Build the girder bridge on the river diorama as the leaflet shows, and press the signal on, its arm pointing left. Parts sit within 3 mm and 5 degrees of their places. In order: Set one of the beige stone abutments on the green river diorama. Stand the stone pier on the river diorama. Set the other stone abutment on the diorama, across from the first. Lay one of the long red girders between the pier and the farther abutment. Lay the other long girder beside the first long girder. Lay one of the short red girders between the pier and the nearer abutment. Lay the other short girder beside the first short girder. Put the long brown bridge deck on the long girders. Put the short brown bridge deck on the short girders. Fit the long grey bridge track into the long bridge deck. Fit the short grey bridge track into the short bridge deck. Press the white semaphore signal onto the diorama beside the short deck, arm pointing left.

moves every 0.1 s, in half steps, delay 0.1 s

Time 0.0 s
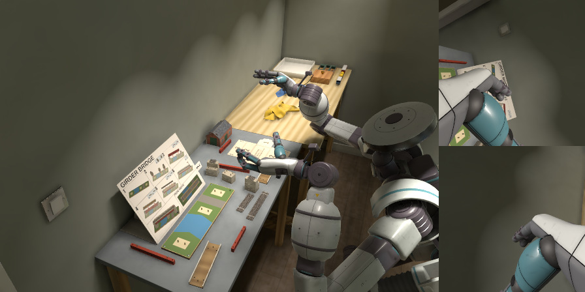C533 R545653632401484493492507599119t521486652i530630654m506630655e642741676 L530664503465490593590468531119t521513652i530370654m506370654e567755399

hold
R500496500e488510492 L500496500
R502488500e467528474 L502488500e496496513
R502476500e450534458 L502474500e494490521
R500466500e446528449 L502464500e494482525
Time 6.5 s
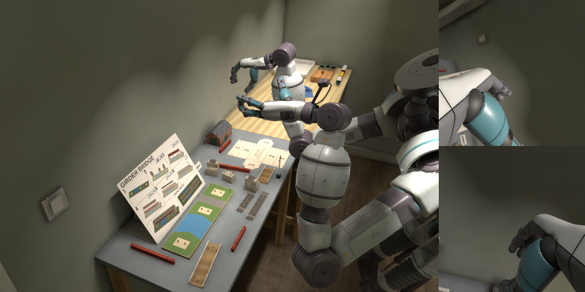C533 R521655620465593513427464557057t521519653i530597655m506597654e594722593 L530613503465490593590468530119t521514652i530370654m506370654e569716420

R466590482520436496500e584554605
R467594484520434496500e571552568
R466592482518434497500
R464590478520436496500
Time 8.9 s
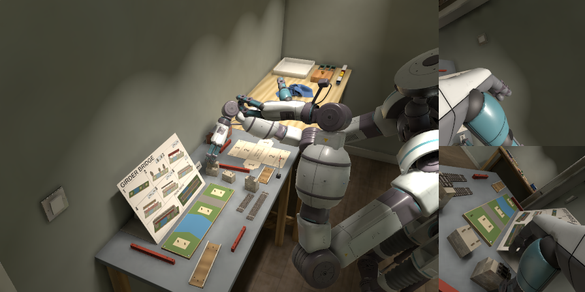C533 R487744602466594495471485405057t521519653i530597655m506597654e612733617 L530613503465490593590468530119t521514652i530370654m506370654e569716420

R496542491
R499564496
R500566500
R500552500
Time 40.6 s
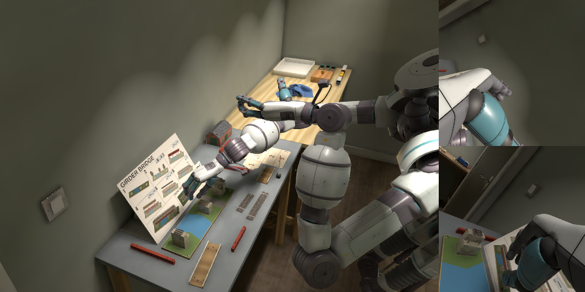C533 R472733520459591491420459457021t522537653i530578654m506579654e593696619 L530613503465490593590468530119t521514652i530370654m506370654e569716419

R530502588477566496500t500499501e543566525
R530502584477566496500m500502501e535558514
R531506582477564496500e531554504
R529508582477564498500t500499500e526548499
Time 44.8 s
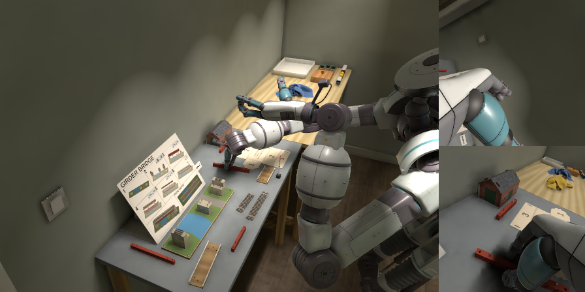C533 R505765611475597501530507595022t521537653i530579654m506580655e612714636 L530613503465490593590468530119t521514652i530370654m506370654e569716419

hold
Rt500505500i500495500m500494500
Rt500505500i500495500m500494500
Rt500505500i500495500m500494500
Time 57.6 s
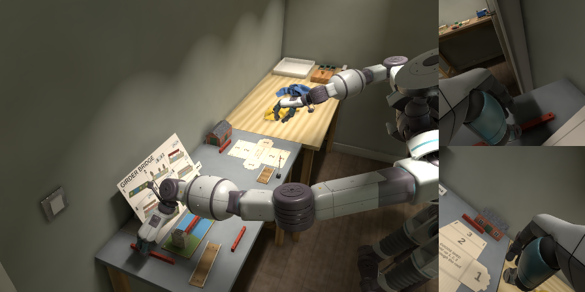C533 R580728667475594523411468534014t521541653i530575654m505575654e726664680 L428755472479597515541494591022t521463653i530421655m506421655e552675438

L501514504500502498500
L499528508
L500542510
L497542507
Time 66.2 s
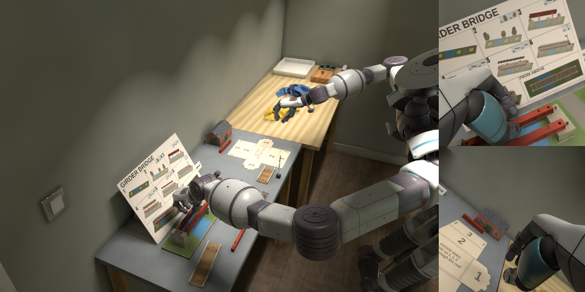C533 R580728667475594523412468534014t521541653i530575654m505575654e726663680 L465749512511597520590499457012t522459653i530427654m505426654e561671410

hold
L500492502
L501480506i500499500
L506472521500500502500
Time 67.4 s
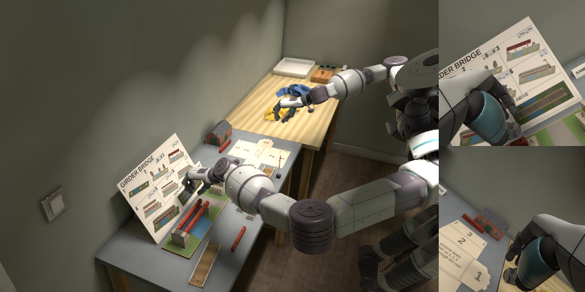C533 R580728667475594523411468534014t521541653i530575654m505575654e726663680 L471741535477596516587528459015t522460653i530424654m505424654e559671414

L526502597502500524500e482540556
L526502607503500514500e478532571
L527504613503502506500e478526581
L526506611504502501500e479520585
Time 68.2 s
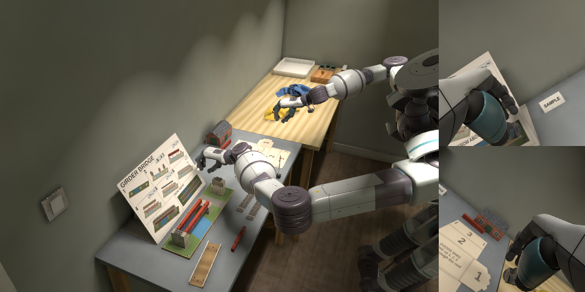C533 R580728667475594523411468534014t521541653i530575654m505575654e726664680 L480743575464591521582541460015t522460653i530424654m505424654e552683442

L526510611504504497500e497518594
L526510611504502499500e499518598
L526514611504502499500e504520599
L526514611506502497500e508520600
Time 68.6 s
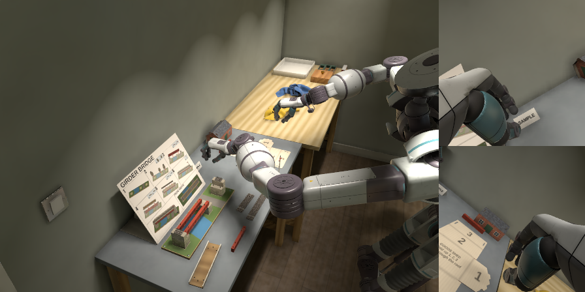C533 R580728667475594523411468534014t521541653i530575654m505575654e726664680 L486745600467591524582541459015t522460653i530424654m505424654e551686462

L524514611505502495500e512516599
L523514606504504489500e516510599
L518514600504506477500e517500594
L513510591504506467500e520494590
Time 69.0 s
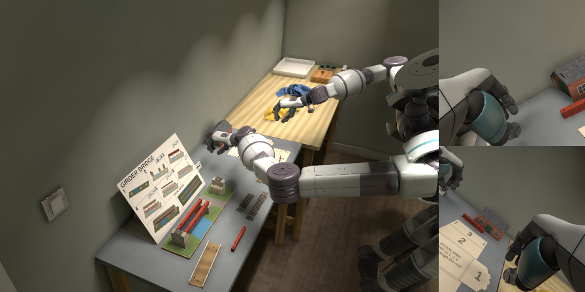C533 R580728667475594523411468534014t521541653i530575654m505575654e726664680 L492748623473592527583536458015t522460653i530424654m505424654e553689482

L511516583505506462500e522494589
L511514581506506466500
L513516581505506471500
L515524572503504481500
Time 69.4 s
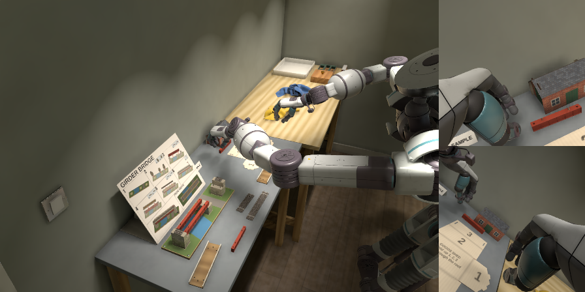C533 R580728667475594523411468534014t521541653i530575654m505575654e726663680 L495751640498595531588516455015t522460653i530424654m505424654e558688501

L510524553501502492500
L505520530
hold
hold
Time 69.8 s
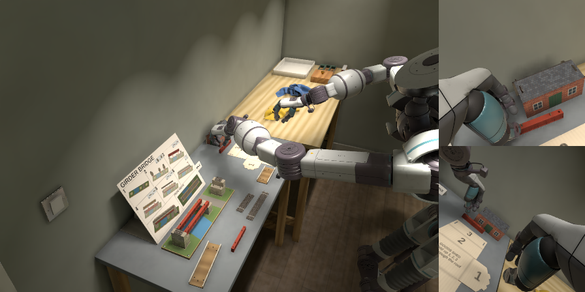C533 R580728667475594523411468534014t521541653i530575654m505575654e726664680 L498756650505595531588510454015t522460653i530424654m505424654e565690516

hold
hold
L500502502
hold
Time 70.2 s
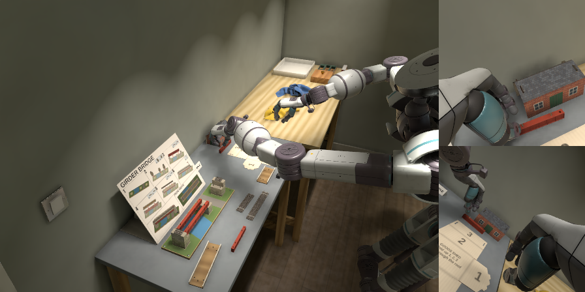C533 R580728667475594523411468534014t521541653i530575654m505575654e726663680 L498756650505595531588511454015t522460653i530424654m505424654e565691516

L503506506500500502500t500503500i500497500m500497500
L507516515501498506500
L510530521502498510500e512510520
L509542517500498512500
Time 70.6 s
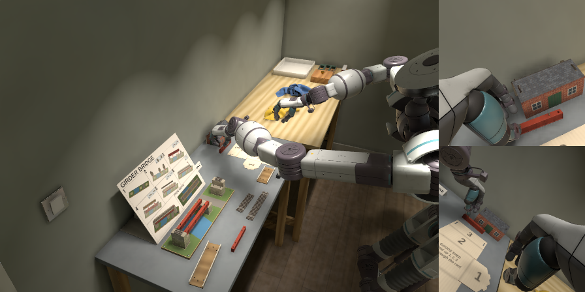C533 R580728667475594523411468534014t521541653i530575654m505575654e726663680 L499758652502595531588513455020t522462653i530421654m505422654e566691517

L503544508500498510500
L503538504
L500522500
hold
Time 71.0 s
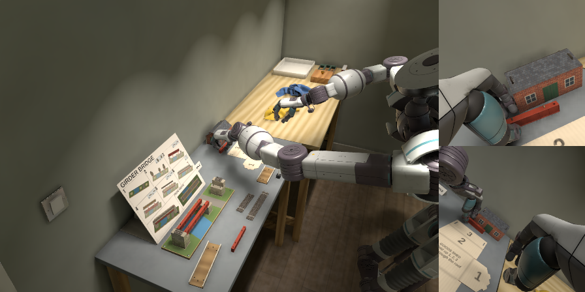C533 R580728667475594523411468534014t521541653i530575654m505575654e726664680 L499766654497595532588518455021t522463653i530421654m505421654e569695520

hold
hold
L500502500
hold
hold
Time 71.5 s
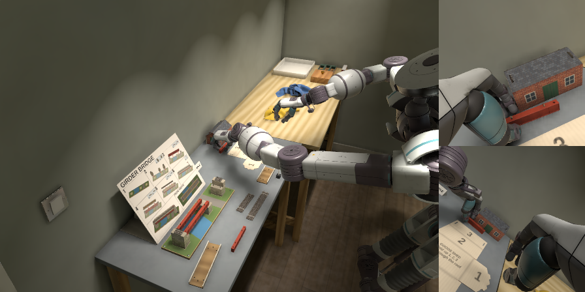C533 R580728667475594523412468534014t521541653i530575654m505575654e726664680 L499766653497595532588518455021t522463653i530421654m505421654e569696520

Lt500498500i500502500m500503500
Lt500496500i500504500m500504500
Lm500504500
Lt500497500i500504500m500505500
Lt500497500i500504500m500504500
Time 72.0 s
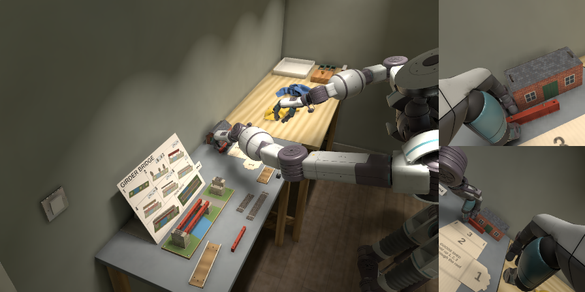C533 R580728667475594523411468534014t521541653i530575654m505575654e726664680 L499767653497595532588518455015t522460653i530424654m505425654e569696520

Li500504500m500505500
Lt500500501i500504500m500505500
Lt499500500i499500500m501500500
Lt500496498i499501499m501500499
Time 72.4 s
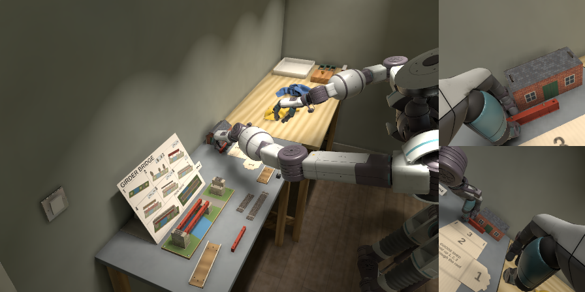C533 R580728667475594523411468534014t521541653i530575654m505575654e726664680 L499766653497595532588518455010t522459653i530428655m505429655e569696520

Lt500491497i500503498
L500494500t501491497i500505498m500502499
L500480500
L500468500t501493498m500503499
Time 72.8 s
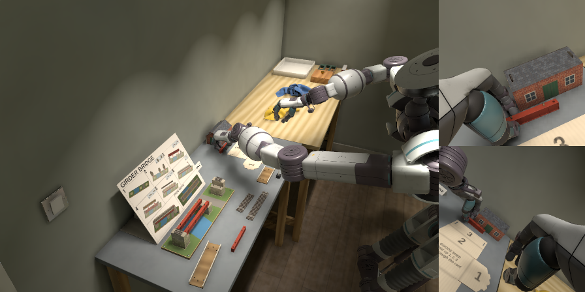C533 R580728667475594523411468534014t521541653i530575654m505575654e726664680 L499767653497595531588518455008t522457652i530428654m506428654e569696520

L500464500
L500470502
L500484500
hold
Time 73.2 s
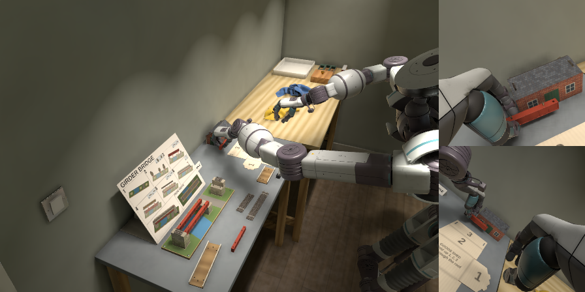C533 R580728667475594523412468534014t521541653i530575654m505575654e726664680 L499760653496595532588518456008t522457652i530428654m506429654e567693519

hold
hold
L500482500e493484497
L500462498e488474490
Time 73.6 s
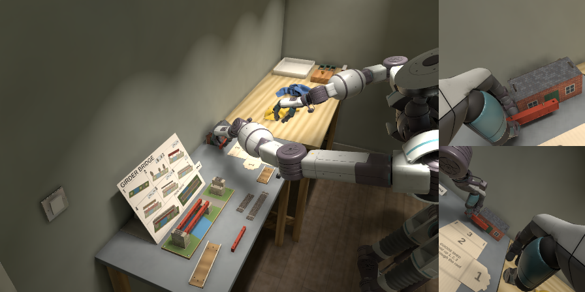C533 R580728667475594523411468534014t521541653i530575654m505575654e726664680 L499760653497595531588518455008t522457652i530428654m506429654e567693518

L497436482e474464468
L495428460e463462444
L493440426500500498500e453468409
L490462398e453480385
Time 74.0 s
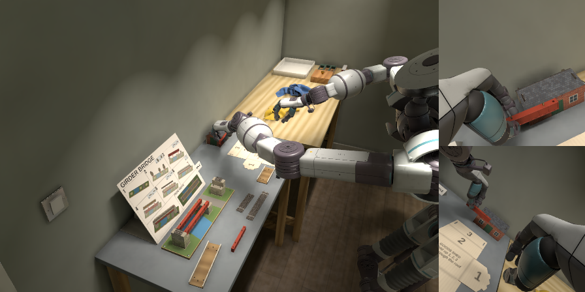C533 R580728667475594522412468534014t521541653i530575654m505575654e726664680 L499747649496595532588518456008t522457652i530428654m506429654e562687512

L486482381e456490372
L484486379499500496500e465490372
L486490379e472492377
L488492380e480492378
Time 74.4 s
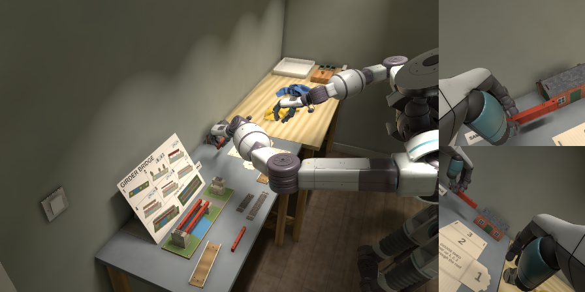C533 R580728667475594522411468534014t521541653i530575654m505575654e726663680 L496743628496595532588518456008t522457652i530428654m506429654e553683488

L488492380e486490381
L486494379499500496500e491490384
L486496377e498490387
L486496379e504490387
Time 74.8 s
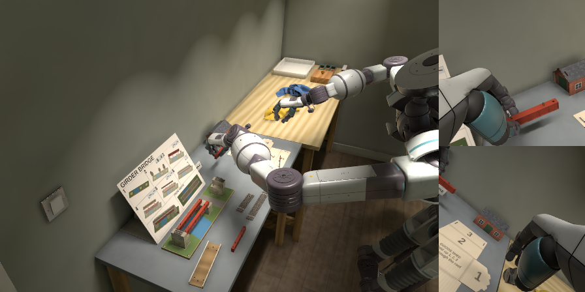C533 R580728667475594522412468534014t521541653i530575654m505575654e726664680 L494741604497595531588517456008t522457652i530428654m506429654e550682464

L486494379499500496500e509486391
L488500378e513490392
L486498379497500496500e518488395
L486498381e522486398
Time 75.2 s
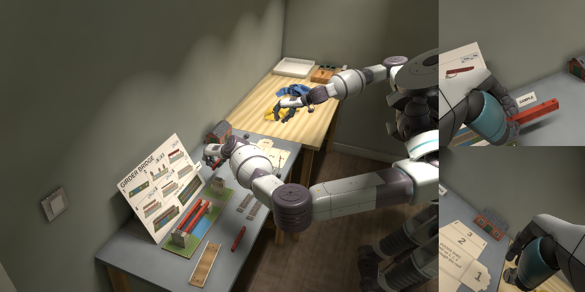C533 R580728667475594522411468534014t521541653i530575654m505575654e726664680 L491740577499595531589515457008t522457652i530428654m506429654e552680442

L484496381e525486402
L486500381499500496500e529486403
L487502384e533488411
L487504395e532490421
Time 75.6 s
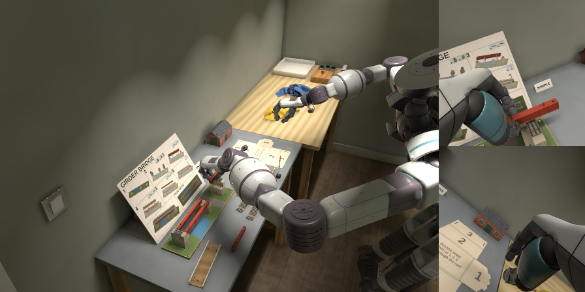C533 R580728667475594522411468534014t521541653i530575654m505575654e726664680 L488740553500595530589514456008t522457652i530428654m506429654e557678421

L490512412e529494436
L494522432
L495524460
L497530482
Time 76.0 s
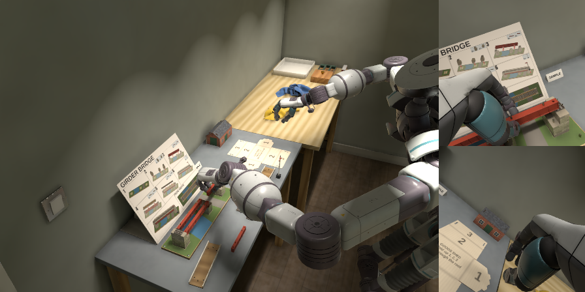C533 R580728667475594523412468534014t521541653i530575654m505575654e726664680 L486742536500595530589514456008t522457652i530428654m506429654e562676408

L499522496
hold
hold
hold
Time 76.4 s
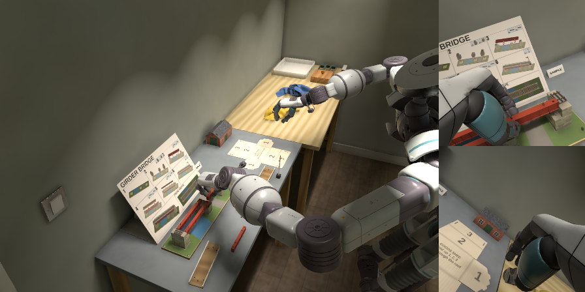C533 R580728667475594523411468534014t521541653i530575654m505575654e726664680 L486746535501595530589513456008t522457652i530428654m506429654e563678406

L502500502
L503502504500500502500
L501506504
L500512502
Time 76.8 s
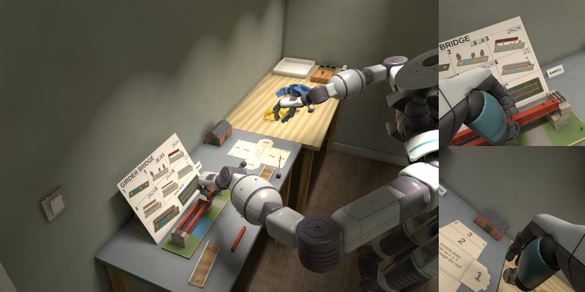C533 R580728667475594523411468534014t521541653i530575654m505575654e726664680 L486746535500595530589514456008t522457652i530428654m506429654e563679406

L500514500
L500514500
L500508500
hold
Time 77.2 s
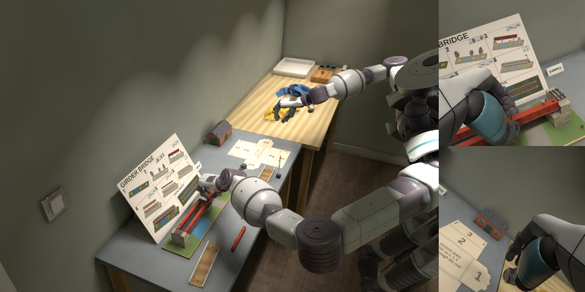C533 R580728667475594523411468534014t521541653i530575654m505575654e726664680 L486749535500595530589514456008t522457652i530428654m506429654e563680407

hold
L500504498
L500508498
L500510498
L500510500
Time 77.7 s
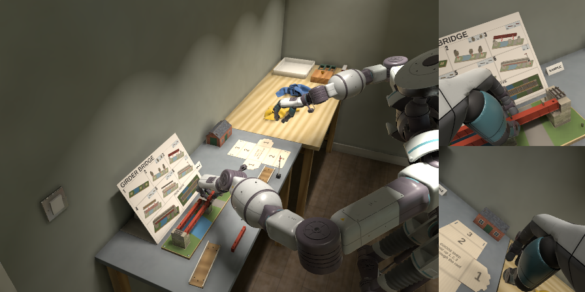C533 R580728667475594523411468534014t521541653i530575654m505575654e726664680 L486750535500595530589514456008t522457652i530428654m506429654e564681407

L500512500
L500514500
L500510500
hold
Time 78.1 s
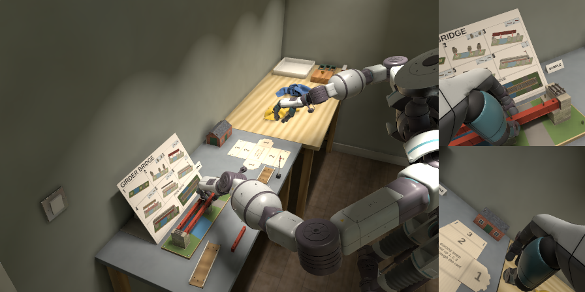C533 R580728667475594523411468534014t521541653i530575654m505575654e726664680 L486752535500595530589514456008t522457652i530428654m506429654e564682407

hold
Lt501495499i500503499m500502499
Lt500498500i500501500m500501500
L500500500t500501500i500499500m500499500
hold
Lt500501500i500499500m500499500
Lt500501500i500499500m500499500
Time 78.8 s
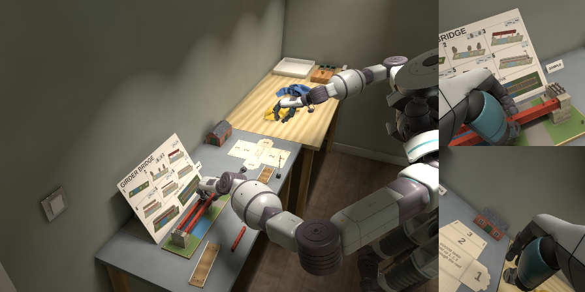C533 R580728667475594523411468534014t521541653i530575654m505575654e726664680 L486753535500595530589514456011t522458653i530426654m506428654e564682407

Lt500501500i500499500m500499500
hold
Lt500501500m500498500
L500492500i500499500m500497500
L500478500i500498500m500497500e499482496
L506462489498500502500t500501500
L519452472495498505500
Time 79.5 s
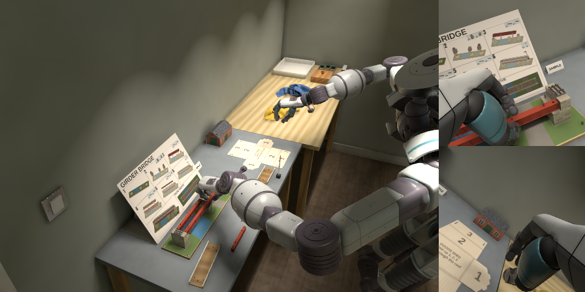C533 R580728667475594523411468534014t521541653i530575654m505575654e726664680 L486751535500595530589514456015t522460653i530425654m506424654e564681407

L536460451490498512500
L548476438486496521500
L553498433481494530500e540504440
L552508438480492534500
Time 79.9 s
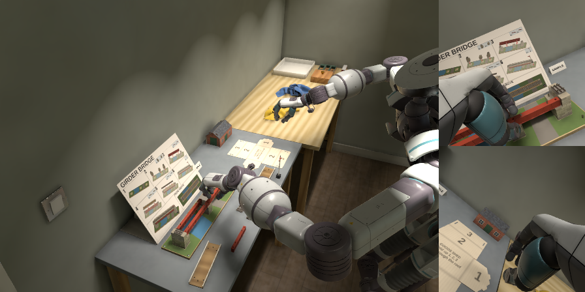C533 R580728667475594522411468534014t521541653i530575654m505575654e726664680 L492743526491597524588519457016t521460653i530424654m506424654e568678398

L548512438484494525500
L545518435491496506500
L537520434497500486500
L530520440503502471500
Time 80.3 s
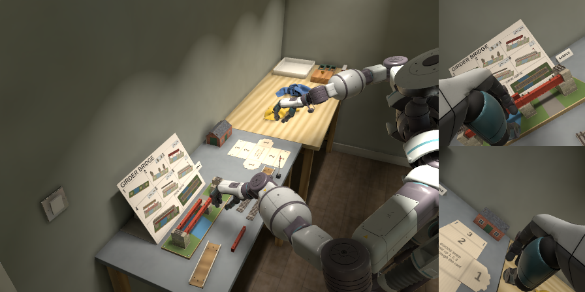C533 R580728667475594522411468534014t521541653i530575654m505575654e726664680 L501745513474596514586529458016t521461653i530424654m506424654e577680386

L525518447505502462500e525466467
L522516451507502458500e520464474
L524518451507502460500
L527522446505502462500
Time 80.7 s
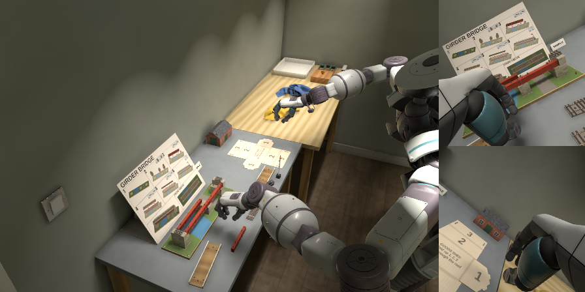C533 R580728667475594523411468534014t521541653i530575654m505575654e726664680 L508749501497599516590510458016t521461653i530424654m506424654e583675379

L529530448503502471500
L523526457501502484500
L516522475
L506510489
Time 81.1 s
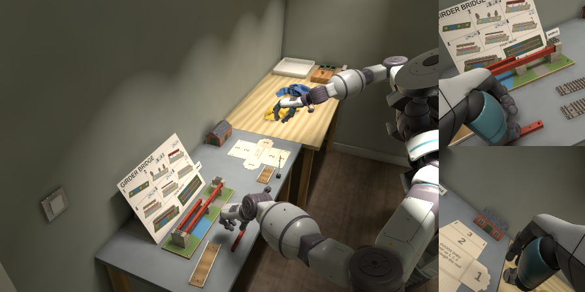C533 R580728667475594523411468534014t521541653i530575654m505575654e726664680 L514754491516597519590494456016t521461653i530424654m506423654e588673374

hold
hold
hold
L500516500t500503500i500497500m500497500
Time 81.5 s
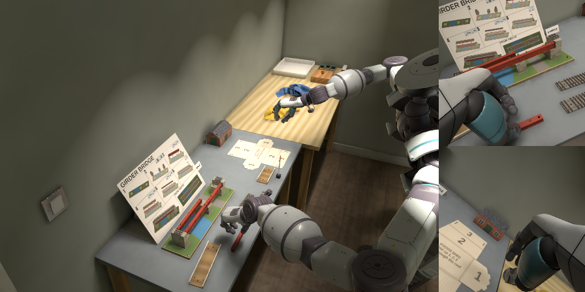C533 R580728667475594523412468534014t521541653i530575654m505575654e726664680 L515755490517597519590493456016t521461653i530424654m506423654e589673373

L500530500
L502542500
L498540500
L500536500e493506507
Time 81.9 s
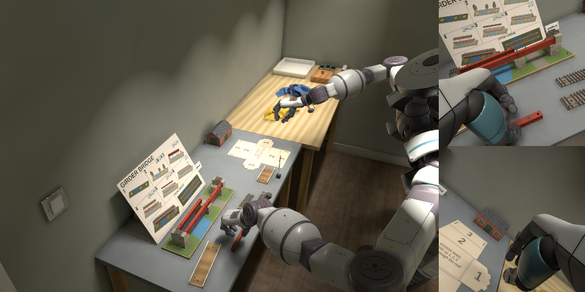C533 R580728667475594523411468534014t521541653i530575654m505575654e726664680 L515759490517597518590493456021t521463653i530421654m506421654e588675374

L500526500
L500512500
hold
hold
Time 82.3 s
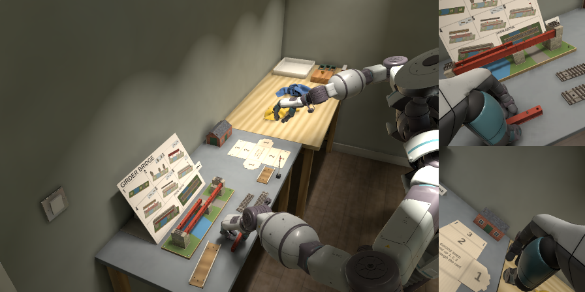C533 R580728667475594523411468534014t521541653i530575654m505575654e726664680 L515766490517597519590493456022t521463653i530421654m506421654e588677374

hold
Lm500501500
Lt500496500i500503500m500505500
hold
Lm500505500
Lt500497500i500503500m500505500
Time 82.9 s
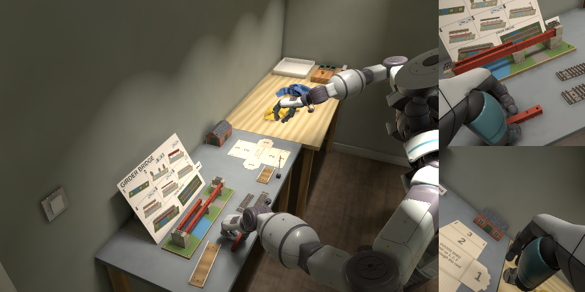C533 R580728667475594523411468534014t521541653i530575654m505575654e726664680 L515766490517597519590493456017t521461653i530423654m506424654e588677374

Li500503501m500505500
Lt500498501i500503501m500505500
Lt500502500i500504500m500500499
Lt500502500i500506499m500499499
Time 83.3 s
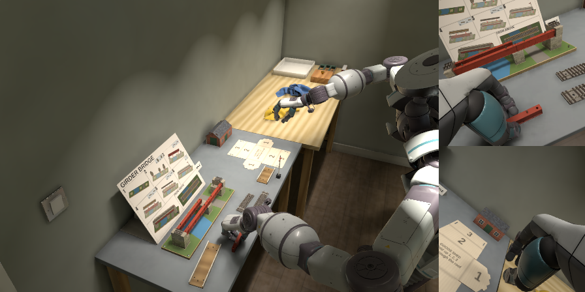C533 R580728667475594523411468534014t521541653i530575654m505575654e726664680 L515766490517597519590493456011t521459653i530426655m506429655e588677374

Li500506500m500499500
Li500505500
Lt500496499i500500499
Lt501492498i500501498m500501499
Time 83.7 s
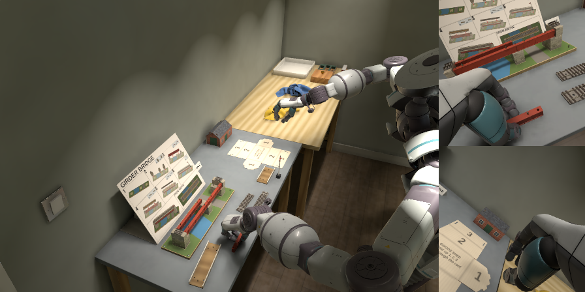C533 R580728667475594523411468534014t521541653i530575654m505575654e726664680 L515766490517597519590493456011t521462653i530431655m506428655e588677374

Lt501489498i500503498m500502499
L500498500t501491498i500505498
L500488500
L500476500i499507498m500504498
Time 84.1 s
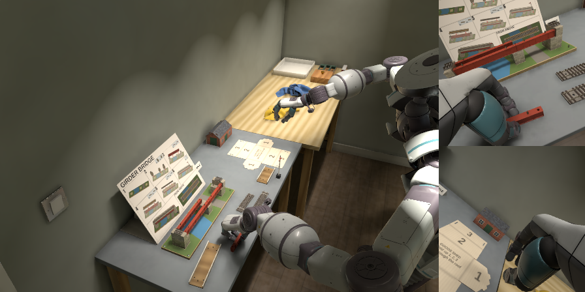C533 R580728667475594523411468534014t521541653i530575654m505575654e726664680 L515766490517597519590493456008t522458653i530430654m506428655e588677374

L500466500
L502466500
L502478500
hold
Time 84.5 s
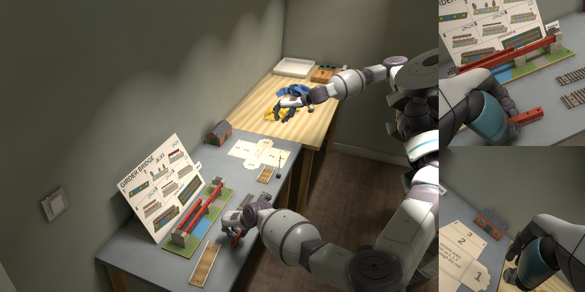C533 R580728667475594523412468534014t521541653i530575654m505575654e726664680 L515760490516597519590493456008t521458653i529430654m506429654e588675373

hold
hold
L492488512
L485478527
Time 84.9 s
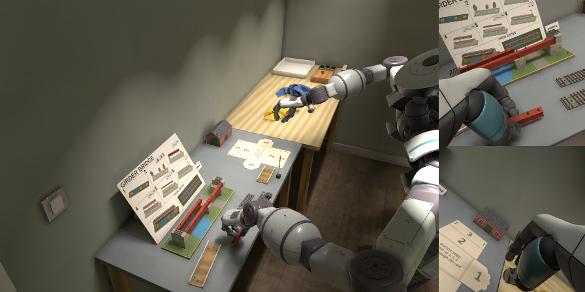C533 R580728667475594523411468534014t521541653i530575654m505575654e726664680 L515759490517597519590493456008t521458653i529431654m506429654e589675373

L469466552
L458462573500498500500e445490555
L447458589500498502500
L444458594500498502500
